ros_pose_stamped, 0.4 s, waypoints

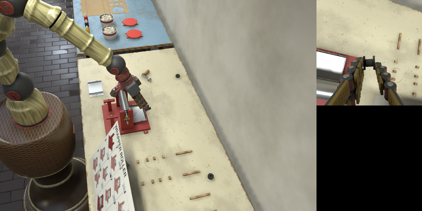R 572 -128 230, 41 -9 -91, 24 -95 20, 24. Base. Camera 383 -959 1176, 20 64 -74, 97 -26 4
pose: {position: {x: 0.5716, y: -0.1278, z: 0.2299}, orientation: {x: 0.967, y: 0.140, z: 0.200, w: 0.073}}
gripper: {position: 0.0243}
base: {forward: 0.0000, left: 0.0000, turn_left: 0.000}

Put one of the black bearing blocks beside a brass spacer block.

pose: {position: {x: 0.4888, y: -0.0871, z: 0.2438}, orientation: {x: 0.984, y: 0.016, z: 0.176, w: 0.011}}
gripper: {position: 0.0153}
base: {forward: 0.0001, left: 0.0000, turn_left: 0.000}
